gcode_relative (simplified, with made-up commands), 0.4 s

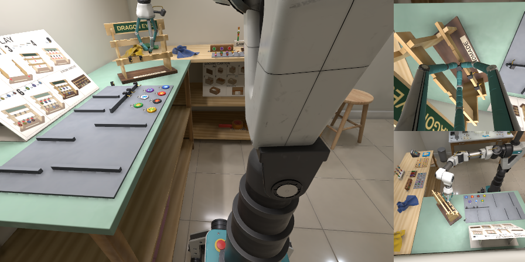R 465 -737 962, 13 -19 -97, 47 88 -11, 13, tips 0 -13 199, 11 6 199, -12 7 199. Base. Camera 118 256 1143, 10 -81 -58, -99 -9 -5

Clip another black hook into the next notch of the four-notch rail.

G91 G1 X-0.5 Y2.2 Z-9.7 A-0.2 B1.0 C2.3 S0.0
